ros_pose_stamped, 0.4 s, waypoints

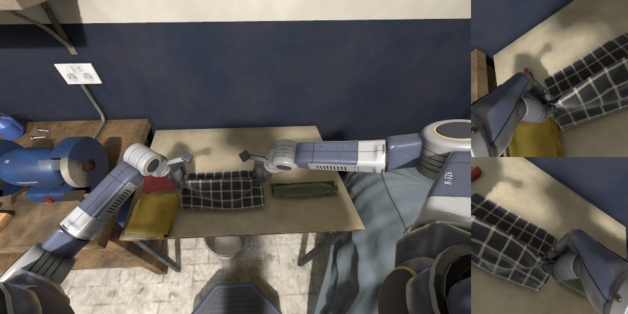R 490 -104 911, -21 17 -96, 98 -1 -21, 0, tips 15 39 125, 25 48 125, 3 48 126, -13 47 121, -28 49 109. L 493 165 910, -22 -17 -96, -98 1 22, 0, tips 14 -40 125, 22 -51 126, 2 -47 126, -12 -47 122, -27 -49 110. Base. Head -3 50. Camera 111 -4 1505, 64 -4 -77, -5 -100 0
right_pose: {position: {x: 0.4897, y: -0.1036, z: 0.9109}, orientation: {x: -0.712, y: -0.689, z: 0.015, w: 0.136}}
right_gripper: {position: 0.0000}
right_thumb: {thumb_x: 0.0154, thumb_y: 0.0392, thumb_z: 0.1247}
right_index: {index_x: 0.0253, index_y: 0.0477, index_z: 0.1248}
right_middle: {middle_x: 0.0030, middle_y: 0.0480, middle_z: 0.1259}
right_ring: {ring_x: -0.0126, ring_y: 0.0472, ring_z: 0.1215}
right_little: {little_x: -0.0278, little_y: 0.0491, little_z: 0.1087}
left_pose: {position: {x: 0.4927, y: 0.1652, z: 0.9103}, orientation: {x: 0.702, y: -0.698, z: -0.019, w: 0.138}}
left_gripper: {position: 0.0000}
left_thumb: {thumb_x: 0.0144, thumb_y: -0.0401, thumb_z: 0.1249}
left_index: {index_x: 0.0220, index_y: -0.0509, index_z: 0.1259}
left_middle: {middle_x: 0.0021, middle_y: -0.0474, middle_z: 0.1257}
left_ring: {ring_x: -0.0124, ring_y: -0.0473, ring_z: 0.1218}
left_little: {little_x: -0.0271, little_y: -0.0493, little_z: 0.1096}
base: {forward: 0.0000, left: 0.0000, turn_left: 0.000}
head: {pan: -0.054, tilt: 0.872}

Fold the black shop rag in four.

right_pose: {position: {x: 0.5214, y: -0.1041, z: 0.8872}, orientation: {x: -0.710, y: -0.681, z: 0.055, w: 0.172}}
right_thumb: {thumb_x: 0.0180, thumb_y: 0.0623, thumb_z: 0.1153}
right_index: {index_x: 0.0196, index_y: 0.0358, index_z: 0.1199}
right_middle: {middle_x: 0.0045, middle_y: 0.0407, middle_z: 0.1219}
right_ring: {ring_x: -0.0125, ring_y: 0.0469, ring_z: 0.1212}
right_little: {little_x: -0.0277, little_y: 0.0499, little_z: 0.1087}
left_pose: {position: {x: 0.5251, y: 0.1652, z: 0.8873}, orientation: {x: 0.700, y: -0.690, z: -0.055, w: 0.176}}
left_thumb: {thumb_x: 0.0175, thumb_y: -0.0640, thumb_z: 0.1147}
left_index: {index_x: 0.0197, index_y: -0.0368, index_z: 0.1200}
left_middle: {middle_x: 0.0043, middle_y: -0.0403, middle_z: 0.1219}
left_ring: {ring_x: -0.0124, ring_y: -0.0476, ring_z: 0.1219}
left_little: {little_x: -0.0275, little_y: -0.0496, little_z: 0.1096}
base: {forward: -0.0001, left: 0.0002, turn_left: 0.000}
